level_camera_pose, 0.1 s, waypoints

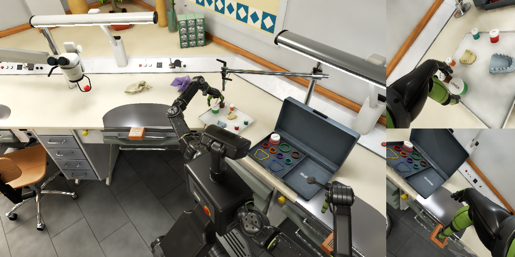R 494 988 528, 0 100 0, 63 0 78, 96, tips 15 -12 123, 21 106 124, 4 106 125, -13 107 122, -28 104 102. L 80 1155 1361, 1 100 -1, -98 0 -18, 65, tips 15 -7 125, 24 -87 126, 6 -86 125, -10 -40 66, -21 -39 59. Base. Camera 1235, -4 71 70, 100 6 0
R624747382500600500563500578096t500500500i500500500m500500500r500500500l500500500 L520789590501600499402500482065t500500500i500500500m500500500r500500500l500500500 B500500500

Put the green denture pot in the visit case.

R623747382 L520789590500600499402500482065l500500499
